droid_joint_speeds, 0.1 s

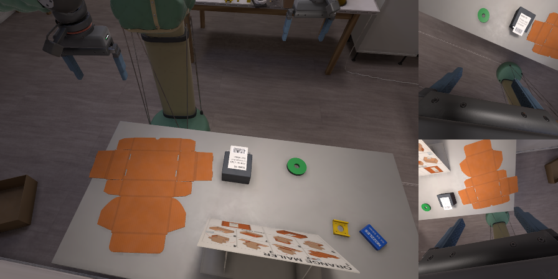R joints 101 25 -86 99 -79 96 -105, 739 43 552, 0 0 -100, 0 -100 0, 110. L joints -51 79 70 123 95 -108 26, 482 622 502, 0 -3 -100, 3 -100 3, 110. Torso joints 874. Base. Camera 1217 360 959, -57 -5 -82, -5 100 -3

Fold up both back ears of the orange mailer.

[-0.01, 0.00, 0.00, 0.00, -0.01, -0.01, 0.00, 0.00, 0.18, -0.03, -0.25, -0.03, -0.01, 0.03, 0.05, 0.00, 0.006, 0.000, 0.000, 0.00]
